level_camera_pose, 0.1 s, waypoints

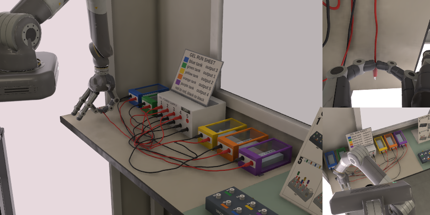R -265 774 1935, -4 100 -2, -87 -4 -49, 0, tips 0 -14 158, 30 116 164, 0 8 160, -30 116 164. Base. Camera 1590, -1 36 93, 100 1 0
R434694734496600498413496451000t500500500i500500500m500500500r500500500 B500500500

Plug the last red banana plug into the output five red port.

R434693734496600498413495451000t500504498i500496503m500493496r500492505
